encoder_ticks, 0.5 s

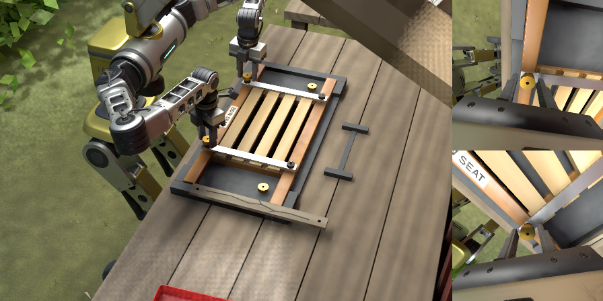R joints 111 55 -99 135 -75 88 -162, 303 -176 927, 0 0 -100, 87 -49 0, 39. L joints 104 52 -91 134 104 -91 166, 303 164 928, 0 0 -100, 100 -9 0, 39. Torso joints 322. Base. Camera 874 -1475 2130, -28 70 -66, 93 36 -1
3316,2674,924,3579,1193,3045,202,39,3235,2645,1014,3569,3228,1007,3936,39,322,0,0,2048

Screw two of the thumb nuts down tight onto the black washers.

3334,2672,908,3579,1199,3037,536,0,3217,2644,1032,3569,3224,996,3622,0,322,0,0,2048
